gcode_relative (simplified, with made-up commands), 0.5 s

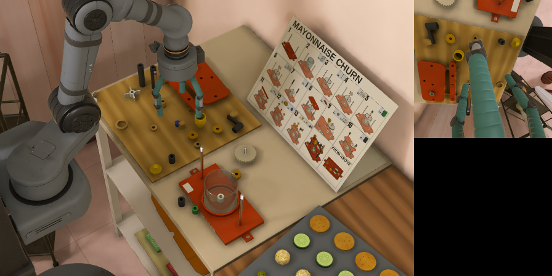R 483 43 978, 1 -2 -100, -60 -80 1, 104. Base. Camera -110 -977 2265, 35 53 -77, 83 -55 0

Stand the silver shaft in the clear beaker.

G91 G1 X12.6 Y114.0 Z7.5 A0.4 B0.4 C-0.4 S104.2
